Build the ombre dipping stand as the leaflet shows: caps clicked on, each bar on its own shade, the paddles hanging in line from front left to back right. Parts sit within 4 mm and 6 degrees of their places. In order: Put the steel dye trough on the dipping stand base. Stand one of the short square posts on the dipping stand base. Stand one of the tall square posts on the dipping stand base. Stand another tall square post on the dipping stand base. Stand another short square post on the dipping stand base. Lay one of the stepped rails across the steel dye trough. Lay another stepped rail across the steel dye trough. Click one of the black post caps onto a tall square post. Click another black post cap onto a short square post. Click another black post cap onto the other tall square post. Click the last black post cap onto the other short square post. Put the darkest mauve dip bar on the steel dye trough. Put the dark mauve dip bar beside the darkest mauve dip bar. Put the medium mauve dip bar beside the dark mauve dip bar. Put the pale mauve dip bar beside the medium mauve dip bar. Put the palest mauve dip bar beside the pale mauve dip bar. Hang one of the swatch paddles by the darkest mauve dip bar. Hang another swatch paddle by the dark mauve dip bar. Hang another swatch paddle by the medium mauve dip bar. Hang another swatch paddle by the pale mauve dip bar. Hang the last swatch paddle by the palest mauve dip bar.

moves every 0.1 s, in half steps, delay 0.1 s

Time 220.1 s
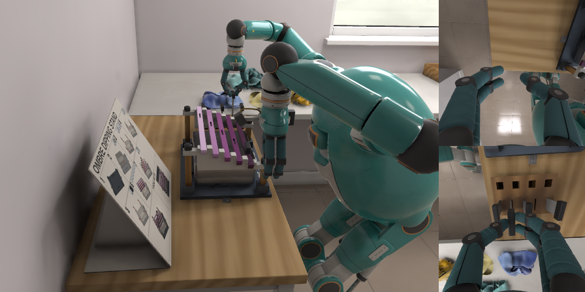C527 R517618606498600498400498493006t500487645i512511647m488511647e569576661 L530605433500600500492500600027t500523646i512478647m488479646e589574395

R498428429504500500500
R499446414505500498500
R498460407507500499500
R496470402506500501500e427462427
R496476397506500501500e434460422
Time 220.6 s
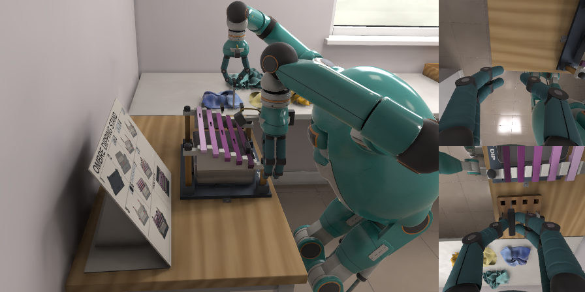C527 R517602585498600504400499493006t500487645i512511647m488511647e550568648 L530605433500600500492500600027t500523646i512478647m488479646e589574395

R499482396504500500500e438466415
R498488398504500500500e442472410
R496490397506500501500e449472405
R497490395506500501500e457472398
R499490396507500499500e465478397
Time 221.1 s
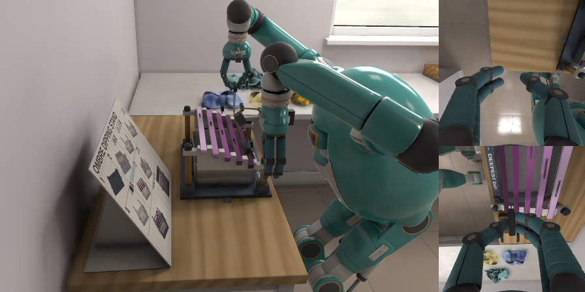C527 R516597556498599510400499493006t500487645i512511647m488511647e534558624 L530605433500600500492500600027t500523646i512478647m488479646e589574395

R498490398504500500500e473480394
R498492398504500500500e482484394
R498504407506500501500e486492399
R498518420e489502416
R498528450502500501500e491508451
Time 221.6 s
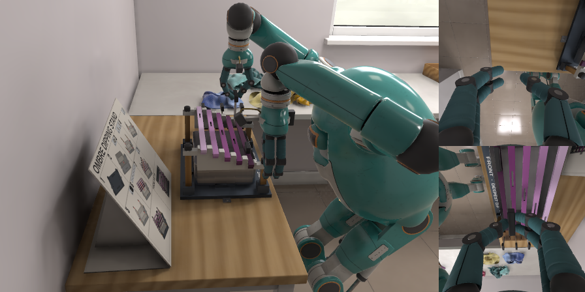C527 R516597529499599517400500493006t500487645i512511647m488511647e527553594 L530605432500600500492500600027t500523646i512478647m488479646e589574395

R499532479
R499520497
hold
R500500500
hold
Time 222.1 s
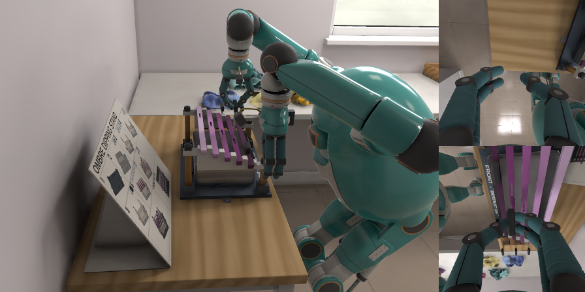C527 R515602525499599517400500493006t500487645i512511647m488511647e525555588 L530605433500600500492500600027t500523646i512478647m488479646e589574395

hold
hold
R501500489
R500500478499500502500
R501502467498498504500
R503502463
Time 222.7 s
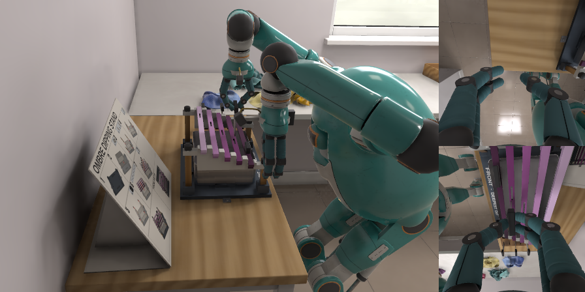C527 R515602522499599517400500493006t500487645i512511647m488511647e525555586 L530605433500600500492500600027t500523646i512478647m488479646e589574395

R502504470499498502500
R501506480
R500506491
hold
R500500500
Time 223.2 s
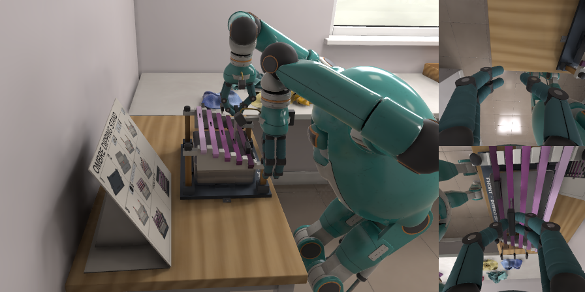C527 R516603515497599516400498492006t500487645i512511647m488511647e525556579 L530605432500600500492500600027t500523646i512478647m488479646e589574395

hold
R500500500
R500504500
R501508498
R500508496
R500504491
R500502491
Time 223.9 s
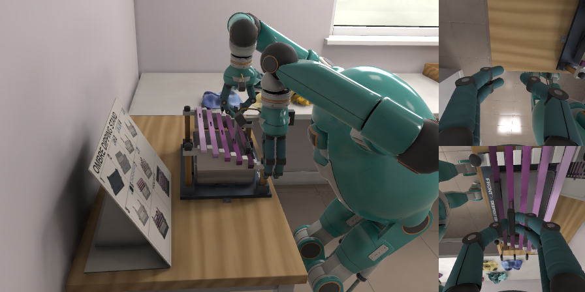C527 R516604515497599516400498492006t500487645i512511647m488511647e525556579 L530605433500600500492500600027t500523646i512478647m488479646e589574395

hold
R501504503497500501500
R501506507493500501500
R500506509491500500500
R499506511489500499500
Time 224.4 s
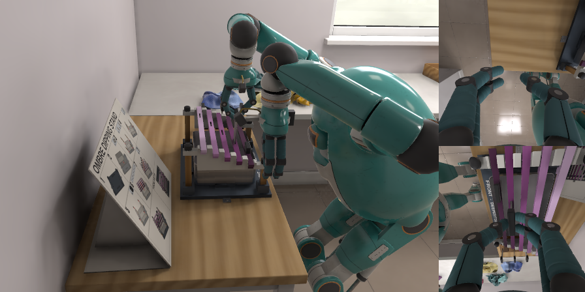C527 R516605514496599514400498492006t500487645i512511647m488511647e524557580 L530605432500600500492500600027t500523646i512478647m488479646e589574395

R499506511492500498500
R498506508494500499500
hold
hold
R501512507494500499500e499502520
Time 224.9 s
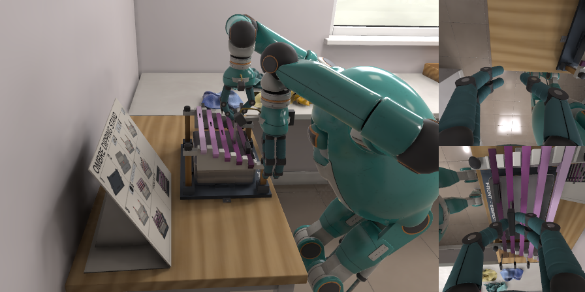C527 R516607516497600507400497492006t500487645i512511647m488511647e523559586 L530605433500600500492500600027t500523646i512478647m488479646e589574395

R500528513487500498500e494514539
R498548517487500498500e490524542
R498560513489500499500
R499562506
R499556502497500501500
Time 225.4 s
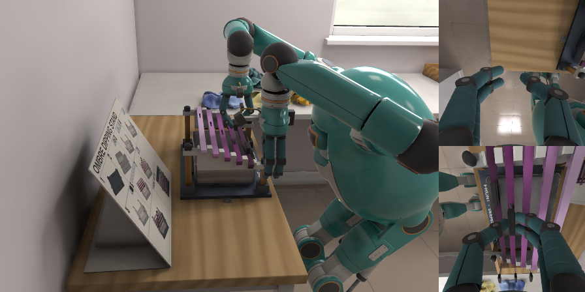C527 R515616519498600499400498492006t500487645i512511647m488511647e521563594 L530605433500600500492500600027t500523646i512478647m488479646e589574395

R500544500
R500528500
R500512500
hold
Rt500515494i500487494m500487494
